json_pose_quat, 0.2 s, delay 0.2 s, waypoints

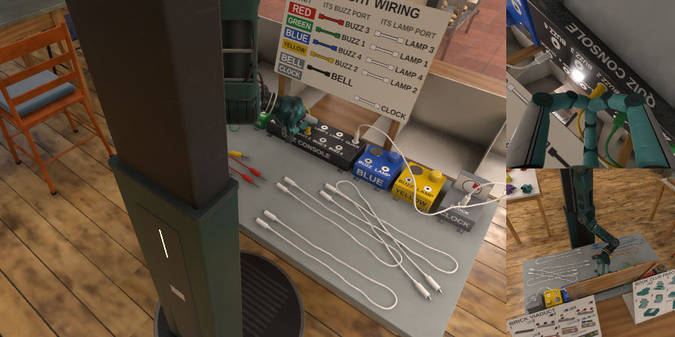R 406 -2 78, 66 -30 -68, 9 94 -33, 0, tips 0 -9 137, 5 3 134, -9 5 138. Base. Camera -417 -411 781, 57 43 -70, 60 -80 1
{"arm": {"position": [0.406, -0.002, 0.078], "rotation": [0.359, -0.018, 0.917, -0.173], "gripper": 0.000, "thumb": [0.000, -0.009, 0.137], "index": [0.005, 0.003, 0.134], "middle": [-0.009, 0.005, 0.138]}, "base": [0.000, 0.000, 0.000]}

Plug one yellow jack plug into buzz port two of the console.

{"arm": {"position": [0.406, -0.003, 0.079], "thumb": [0.000, -0.002, 0.130], "index": [0.000, 0.000, 0.128], "middle": [0.003, -0.002, 0.126]}, "base": [0.000, 0.000, 0.001]}
